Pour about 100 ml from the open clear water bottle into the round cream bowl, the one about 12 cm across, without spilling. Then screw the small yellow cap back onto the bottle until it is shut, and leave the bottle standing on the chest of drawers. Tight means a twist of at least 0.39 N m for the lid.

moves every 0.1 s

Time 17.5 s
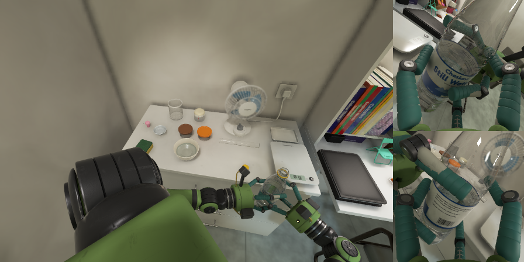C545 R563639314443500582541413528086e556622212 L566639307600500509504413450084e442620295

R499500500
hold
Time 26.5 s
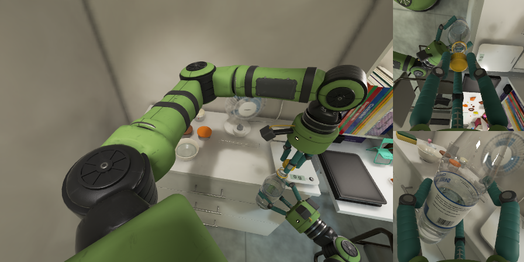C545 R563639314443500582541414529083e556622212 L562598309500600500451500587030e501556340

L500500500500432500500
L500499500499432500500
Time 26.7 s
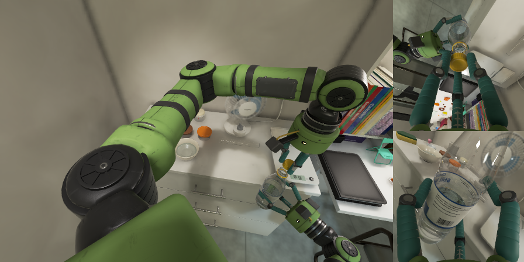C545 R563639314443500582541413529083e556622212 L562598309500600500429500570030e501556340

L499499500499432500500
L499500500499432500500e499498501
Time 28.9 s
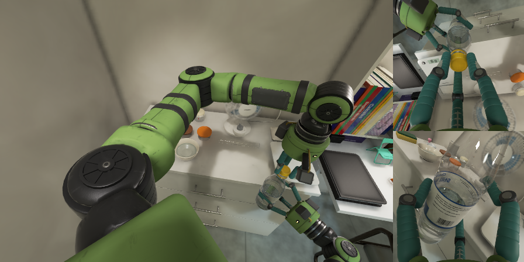C545 R563639314443500582541413528083e556622212 L562606310501600500400501493030e500559341

L500505499500555501500
L500502500500564500500
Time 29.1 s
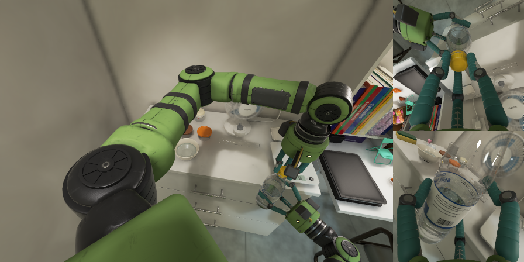C545 R563639314443500582541413528083e556622212 L562606310500600500403500523030e500559341

L500502499500568500500
L500502500500569499500
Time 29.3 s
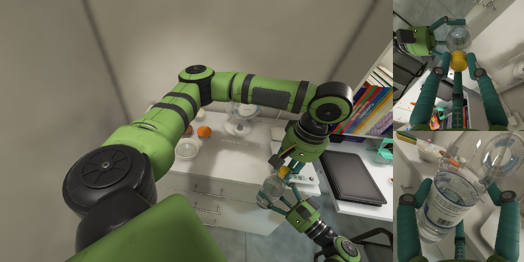C545 R563639314443500582541413528083e556622212 L562606310500600500418500557030e500559341

L500502500500569499500
L500502500500569499500
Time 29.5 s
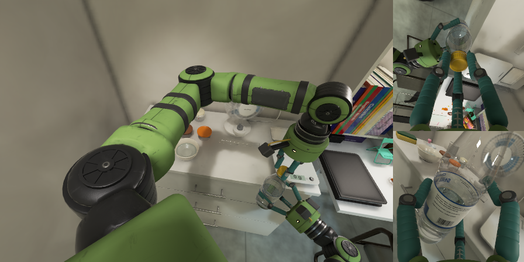C545 R563639314443500582541413528083e556622212 L562607310500600499445500583030e500559341

L500502500501569499500e500498500
L501502499501569499500
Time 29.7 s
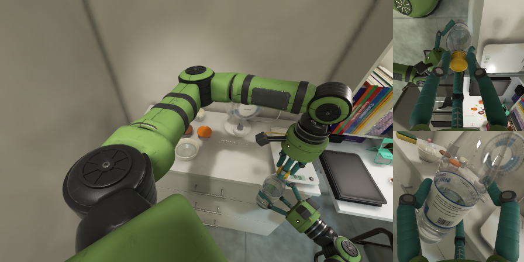C545 R563639314443500582541413528083e556622212 L562607310500600500480500598030e500559341

L501501499500569499500
L501501499500569499500
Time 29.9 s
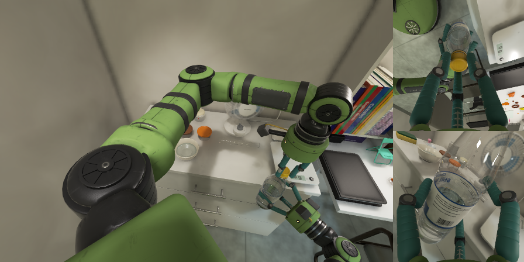C545 R563639314443500582541413528083e556622212 L562607310499600500517500599030e500559341

L500501500500570499500
L500502499500570499500
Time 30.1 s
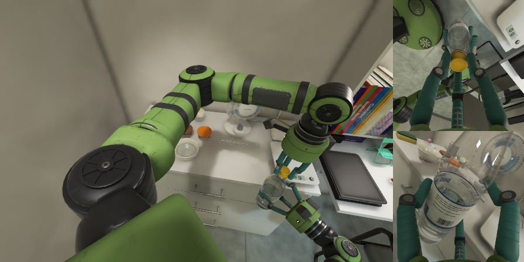C545 R563639314443500582541413528083e556622212 L562607310499600500544500590030e500559341

L500501499500570499500e500497500
L501501499500569499500
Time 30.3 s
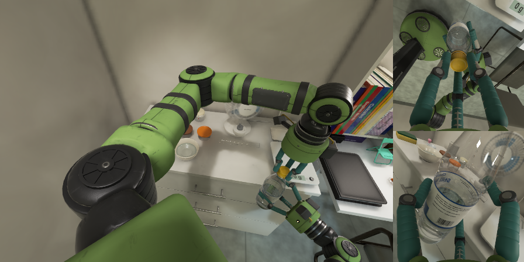C545 R563639314443500582541413528083e556622212 L562607310499600500580500559030e500559341

L501501499500569499500
L500501499499569499500
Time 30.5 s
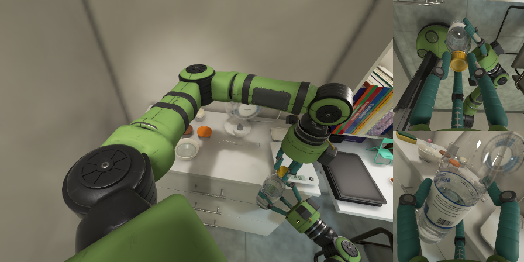C545 R563639314443500582541413528083e556622212 L562607310500600501597500526030e500558341

L500501499499569499500
L500501499499570500500
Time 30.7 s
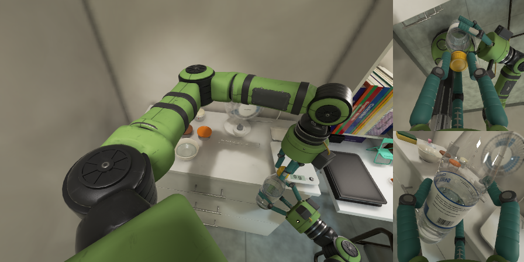C545 R563639314443500582541413529083e556622212 L562607310500600501599500488030e500558341

L500501499499570500500
L500501499499570500500e500499500
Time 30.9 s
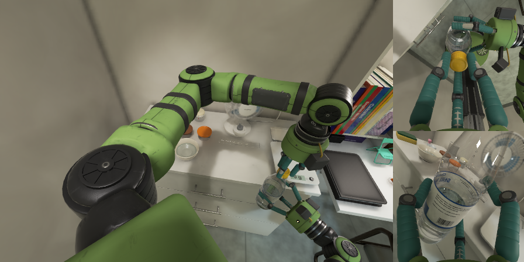C545 R563639314443500582541413529083e556622212 L562607310500600501588500452030e500559341

L500501499499569500500
L500501499499569500500
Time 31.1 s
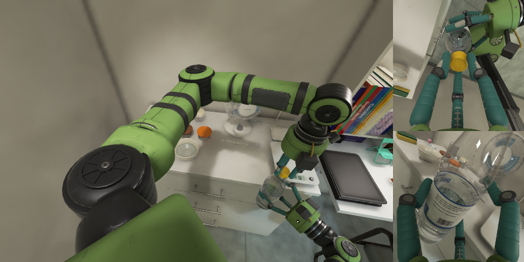C545 R563639314443500582541413529083e556622212 L562607310500600500564500423030e500558341

L500501499500567500500
L500501499500559500500
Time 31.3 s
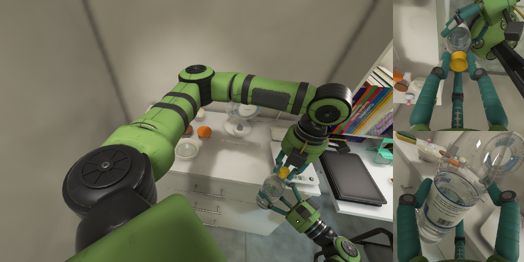C545 R563639314444500583541413528083e556622212 L562607310500600501532500405030e500558341

L500501499500550500500
L499501499499543500500e500498500
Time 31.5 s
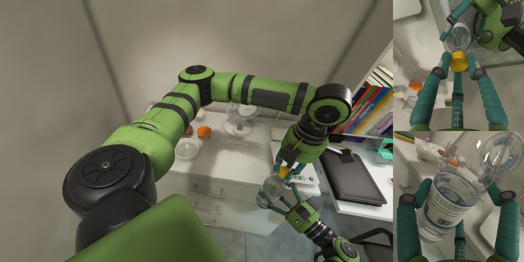C545 R563639314445500584542413527083e555622211 L562607310500600501507501400030e500559341

L499501499499538500500
R499499500500497500500 L500501499500528500500
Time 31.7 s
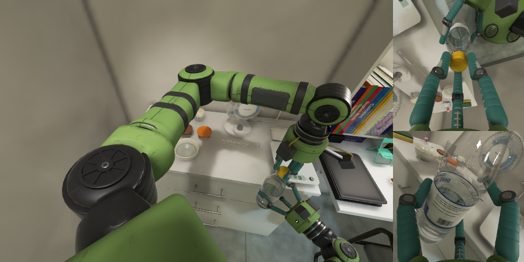C545 R563639314446500584542413527083e554623211 L562607310501600500489500401031e500558341

L499501499500518500500
hold
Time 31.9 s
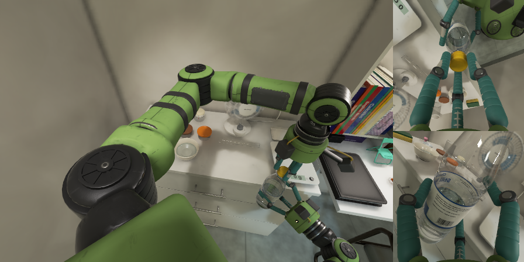C545 R563639314447500585542413527083e554623211 L562607310501600500483500402030e500558341

hold
L500500499
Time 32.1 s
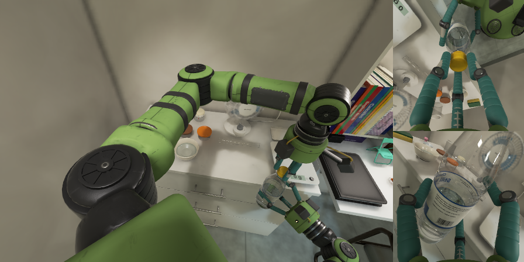C545 R563639314446500584542413527083e554623211 L562607310501600500481500402030e500558341

hold
R499499499500496500519
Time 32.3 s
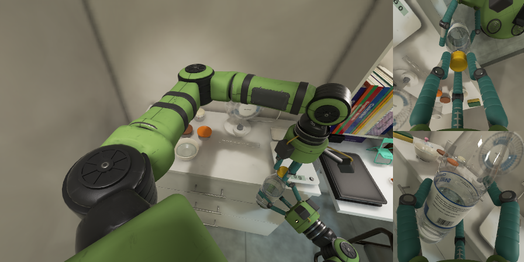C545 R563639314446500584542413527083e554623211 L562607310501600500481500402030e500558341

hold
hold
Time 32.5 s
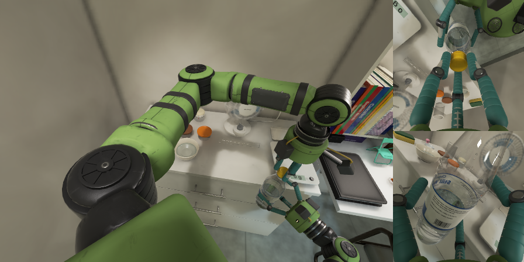C545 R563639314445500583541413527097e555622211 L562608310500600500478500403030e500558341

hold
R502500496
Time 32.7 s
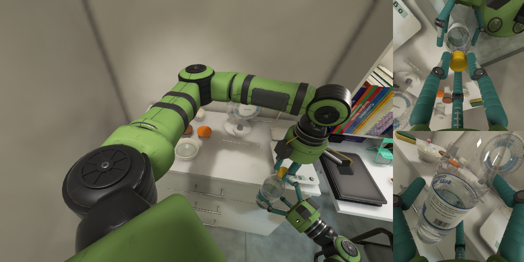C545 R563639314444500583541413528102e556622212 L562608309500600500477500403030e500558341

R506498490
R513496481e502504488 L501499505500498500500
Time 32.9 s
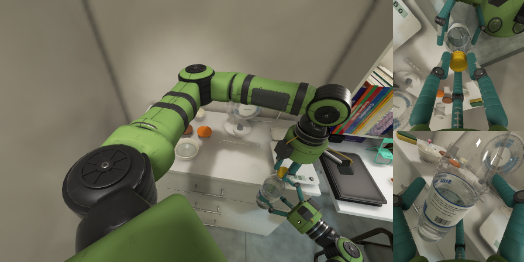C546 R564638313443500582541413528102e556622211 L562608309500600500477500403030e500558341

R520496471 L502499515500495500500
R524496464 L505499529500490500500
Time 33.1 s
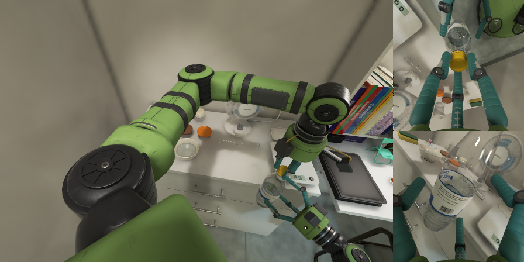C545 R567638308443500582541413528102e556623209 L563608312500600500480500402030e500558341

R525496463 L507499544500486500500
R522497467 L510499554500482500500
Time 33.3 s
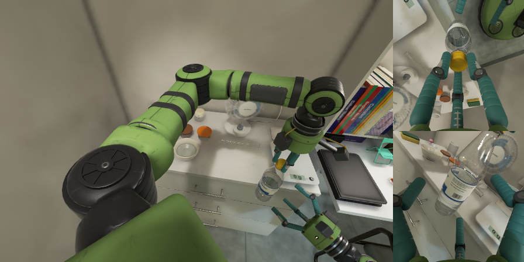C545 R571637302443500582541413528102e558624204 L564608319500600500488500401030e498558342

R517499475 L510498560500480500500
R511499484 L511498563501479500500
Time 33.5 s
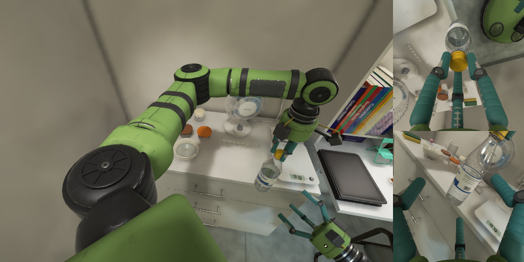C545 R574637298443500582541413528102e559624201 L566608329500600499499499400030e497558342

L511498564501479500500
L510500561501480500500
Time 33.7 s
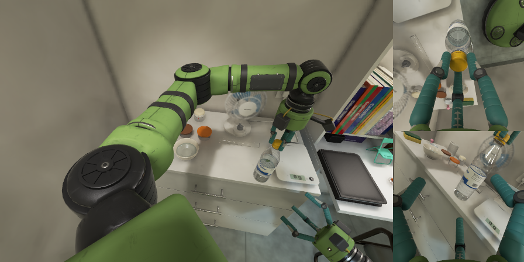C545 R575637297443500582541413528102e560624200 L567607336500600499508499400030e498558342

L509503554501482500500
L507506541501486499500
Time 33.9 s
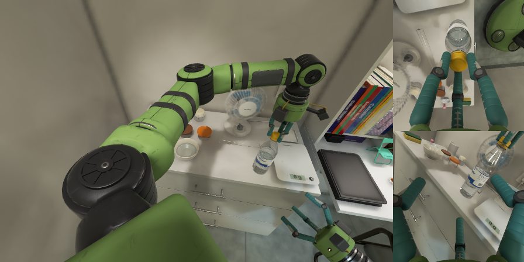C546 R575637297443500582541413528102e560624200 L568608346500600499519499402030e499558341

L505510526501491499500
L503513513
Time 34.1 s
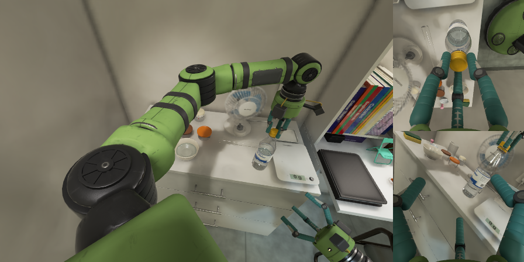C546 R575637297443500582541413528102e560624200 L569610352500600500526500403030e500558341

L502513504
L501510501
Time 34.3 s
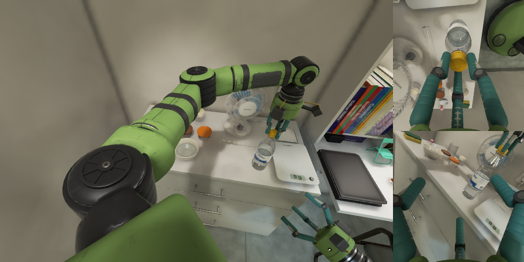C545 R575637297443500582541413528102e560624200 L570612353500600500527500404030e501559341

L500506499
hold
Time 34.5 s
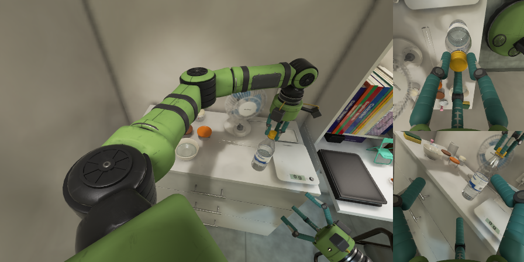C545 R575637297443500582541413528102e560624200 L570613353500600500526500404030e501560341

hold
hold
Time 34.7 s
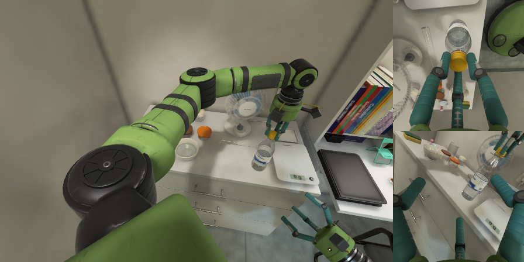C545 R575637297443500582541413528102e560624200 L570613352501600500526500404030e500560341

L500500500500500500530
hold
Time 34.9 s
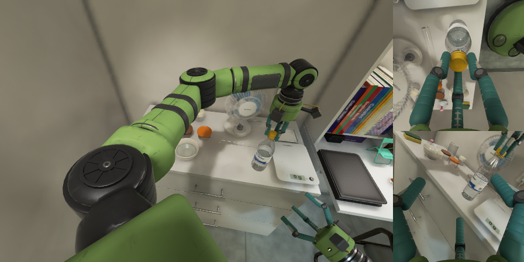C545 R575637297443500582541413528102e560624200 L570613353501600500526500404037e500560341

hold
hold
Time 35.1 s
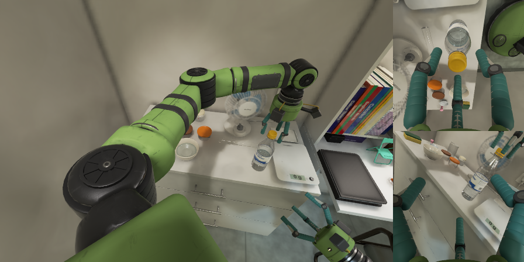C545 R575637297443500582541413528102e560624200 L570613353501600500526500404060e501560341

L500499500500500501540
L500491500500500501540
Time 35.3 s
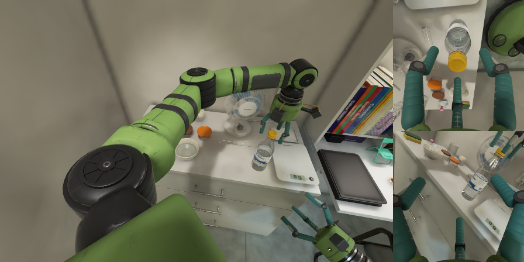C545 R575637297443500582541413528102e560624200 L570613353500600500526500404081e501560341

L500480499500500500532e499486501
L498466498503500496500e491481505
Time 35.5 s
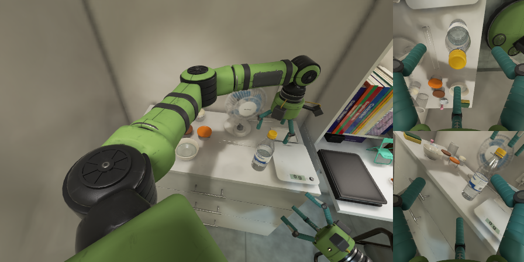C545 R575637297443500582541413528102e560624200 L570611352500600500526500404102e501559341

L495457496506500493500e481480507
L492457494510500489500
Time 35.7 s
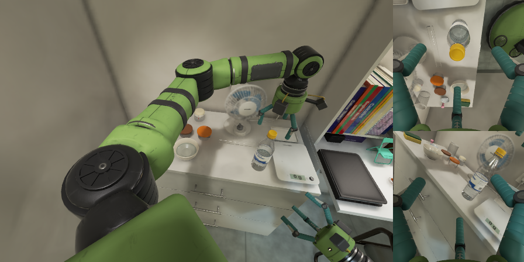C545 R575637297443500582541413528102e560624200 L569605352503600503526502404102e498555342

L490462493512500486500
L489468492514500483500
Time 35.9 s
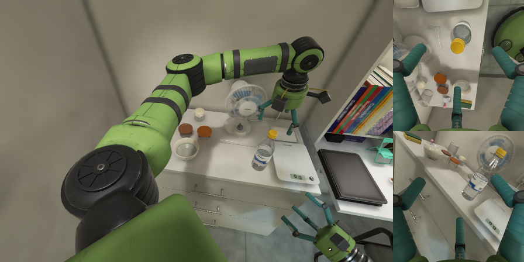C545 R575636297443500582541413528102e560624200 L568596351512599511527507404102e493553343

L490472492514500483500
L491475492513500484500
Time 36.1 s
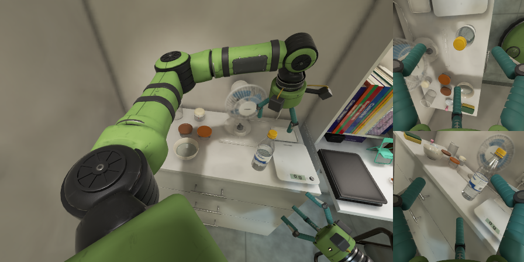C545 R575636297443500582541413528102e560624200 L566593350520596517528511405102e487552345

L492480492510500487500
L495487495506500491500
